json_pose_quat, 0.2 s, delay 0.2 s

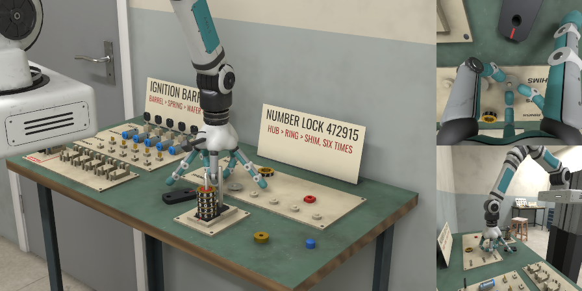R 585 147 5, 0 0 -100, 71 70 0, 30, tips 0 -23 132, 108 -36 133, 14 19 132, -13 18 132, -110 -36 131. Base. Camera -225 -894 593, 58 74 -35, 78 -62 -1
{"arm": {"position": [0.585, 0.147, 0.005], "rotation": [0.000, 0.385, 0.923, 0.000], "gripper": 0.030, "thumb": [0.000, -0.023, 0.132], "index": [0.108, -0.036, 0.133], "middle": [0.014, 0.019, 0.132], "ring": [-0.013, 0.018, 0.132], "little": [-0.110, -0.036, 0.131]}, "base": [0.000, 0.000, 0.000]}

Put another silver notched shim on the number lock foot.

{"arm": {"position": [0.584, 0.147, 0.019], "gripper": 0.026, "thumb": [0.000, -0.021, 0.131], "index": [0.105, -0.034, 0.136], "middle": [0.012, 0.017, 0.131], "ring": [-0.012, 0.017, 0.131], "little": [-0.101, -0.033, 0.139]}}
